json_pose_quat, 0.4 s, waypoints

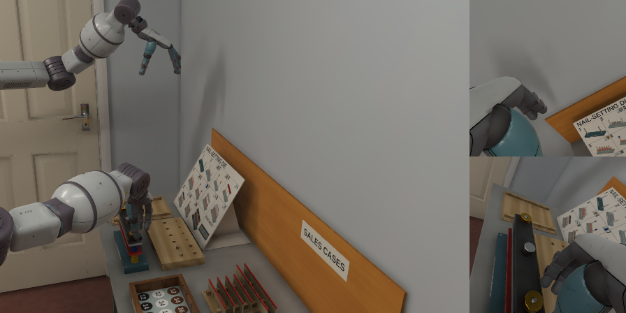R 591 -291 143, 1 -1 -100, 57 82 -1, 40, tips 22 28 153, 33 88 154, 9 89 155. L 800 131 587, 0 0 -100, -100 0 0, 119, tips 22 14 152, 30 -130 154, 6 -130 154. Base. Camera 236 -1608 888, 44 83 -34, 89 -45 5
{"right": {"position": [0.591, -0.291, 0.143], "rotation": [0.005, 0.298, 0.954, -0.005], "gripper": 0.040, "thumb": [0.022, 0.028, 0.153], "index": [0.033, 0.088, 0.154], "middle": [0.009, 0.089, 0.155]}, "left": {"position": [0.800, 0.131, 0.587], "rotation": [0.000, -0.707, 0.708, -0.001], "gripper": 0.119, "thumb": [0.022, 0.014, 0.152], "index": [0.030, -0.130, 0.154], "middle": [0.006, -0.130, 0.154]}, "base": [0.000, 0.000, 0.000]}

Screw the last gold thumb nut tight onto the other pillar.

{"right": {"position": [0.572, -0.286, 0.140], "rotation": [-0.001, 0.034, 0.999, 0.001], "gripper": 0.030, "thumb": [0.022, 0.033, 0.153], "index": [0.033, 0.083, 0.155], "middle": [0.009, 0.083, 0.155]}}
